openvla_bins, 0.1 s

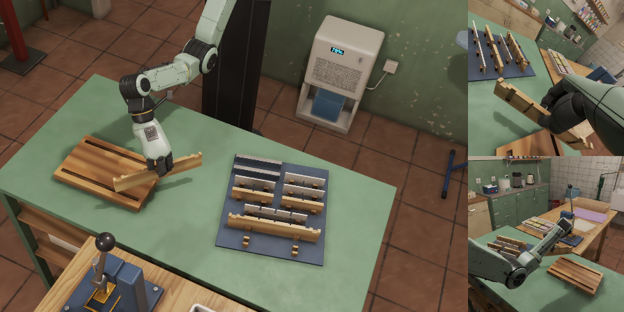R -222 31 1506, -6 63 77, 44 71 -55, 7, tips 20 43 148, 31 69 149, 8 69 150, -13 51 68. Base. Camera 1333, 7 -63 -77

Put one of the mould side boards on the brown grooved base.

112 121 133 127 124 122 0 128 128 128 128 128 128 128 128 128 128 128 128 128 128 128
